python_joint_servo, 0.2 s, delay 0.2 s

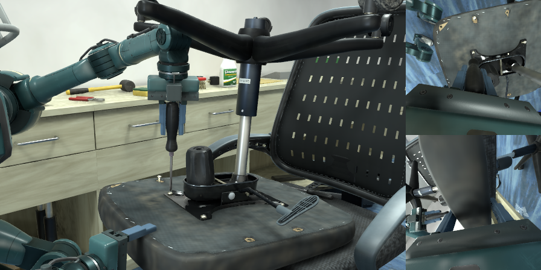R joints 18 52 -33 101 -45 28 8, 513 -163 609, 55 83 -9, -8 -6 -100, 73. L joints 112 1 -97 49 109 -107 -31, 536 33 803, -6 11 -99, 98 20 -4, 30. Torso joints 61. Camera 667 -841 988, -7 97 -22, 100 7 -1
right.servo_j([0.310, 0.901, -0.572, 1.762, -0.785, 0.487, 0.133])
right.gripper.move(0.073)
left.servo_j([1.958, 0.025, -1.689, 0.856, 1.904, -1.868, -0.543])
left.gripper.move(0.030)
torso.move(0.061)

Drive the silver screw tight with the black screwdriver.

right.servo_j([0.308, 0.898, -0.566, 1.760, -0.781, 0.495, 0.126])
right.gripper.move(0.063)
left.servo_j([1.996, 0.017, -1.781, 0.848, 1.988, -1.830, 0.353])
left.gripper.move(0.000)
